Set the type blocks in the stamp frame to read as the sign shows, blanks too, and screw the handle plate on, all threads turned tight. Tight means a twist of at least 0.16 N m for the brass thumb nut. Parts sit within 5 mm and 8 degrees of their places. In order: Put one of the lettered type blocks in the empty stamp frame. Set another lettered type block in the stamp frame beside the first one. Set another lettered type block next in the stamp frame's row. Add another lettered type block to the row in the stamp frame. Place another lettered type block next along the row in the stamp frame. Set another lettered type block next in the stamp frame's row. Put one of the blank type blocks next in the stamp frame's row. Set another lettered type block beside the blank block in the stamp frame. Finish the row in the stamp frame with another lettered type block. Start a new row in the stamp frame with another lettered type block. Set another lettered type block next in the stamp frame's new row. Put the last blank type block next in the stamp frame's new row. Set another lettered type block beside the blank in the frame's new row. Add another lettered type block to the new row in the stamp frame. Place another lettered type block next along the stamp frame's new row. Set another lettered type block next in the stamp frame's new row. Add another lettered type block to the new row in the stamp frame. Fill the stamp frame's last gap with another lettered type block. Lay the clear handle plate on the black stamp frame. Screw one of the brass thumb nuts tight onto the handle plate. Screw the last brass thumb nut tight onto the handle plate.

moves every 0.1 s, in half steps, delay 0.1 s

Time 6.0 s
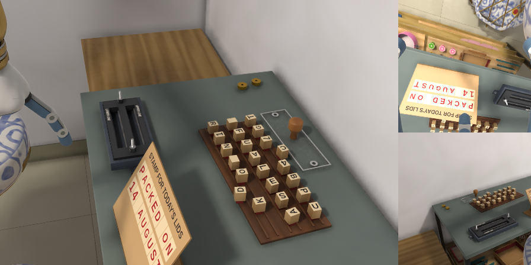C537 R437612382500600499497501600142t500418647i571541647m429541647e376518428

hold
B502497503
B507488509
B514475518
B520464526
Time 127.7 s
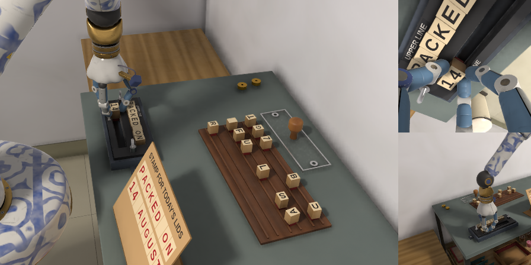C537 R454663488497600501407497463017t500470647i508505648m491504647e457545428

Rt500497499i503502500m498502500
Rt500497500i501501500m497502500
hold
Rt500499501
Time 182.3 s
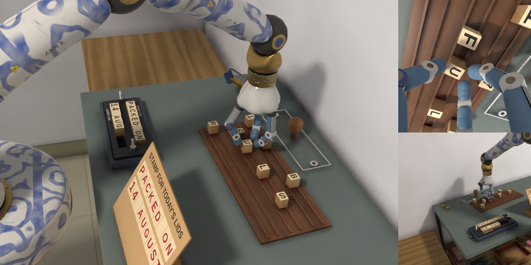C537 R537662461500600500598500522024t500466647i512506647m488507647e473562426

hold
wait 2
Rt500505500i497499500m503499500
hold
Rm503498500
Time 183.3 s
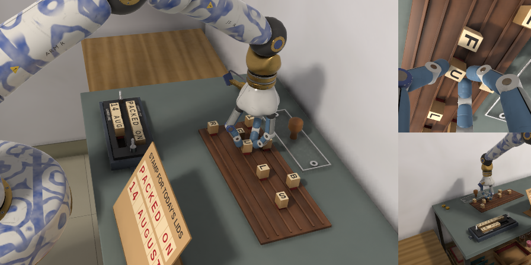C537 R537663461500600500598500522018t500470647i509505648m491506647e474563426

Rt500507498i496496498m502496498
hold
Ri497494498
Ri497494497
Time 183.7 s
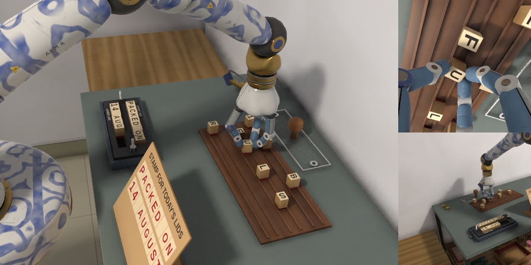C537 R537663461500600500598500522016t500471647i508505647m491505647e474563426

hold
R500498500
R500490500
R500478500
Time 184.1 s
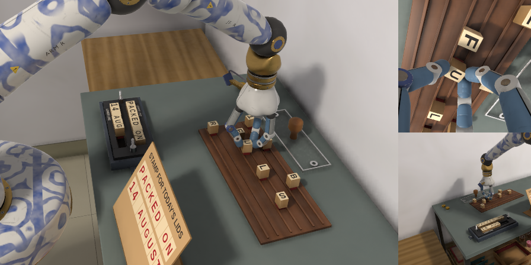C537 R537663461500600500598500522015t500471647i507505647m492505647e474563426

R496458500
R487442500
R452440503499498497500
R414450507500498496500
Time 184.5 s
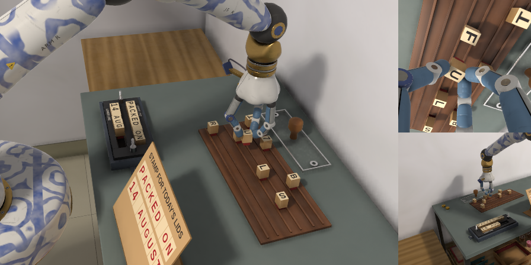C537 R536654461500600500598500522015t500471647i507505647m492505647e471557424

R393466510501500494500
R385484508501498494500
R383494507503498495500
R380498508502498496500
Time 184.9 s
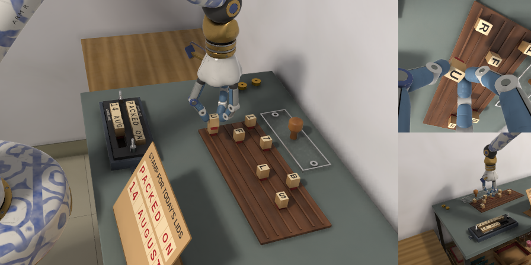C537 R517647462505600501597495523015t500471647i507505647m492505647e455540423

R382500509500498496500
R382500509501498494500
R382502509501498494500
R386508509500500496500
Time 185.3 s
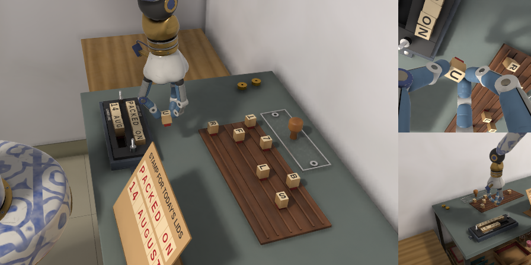C537 R488647465511599503596489525015t500471647i507505647m492505647e438530420

R403524508499500497500
R426538506501498498500
R461540503
R488532501
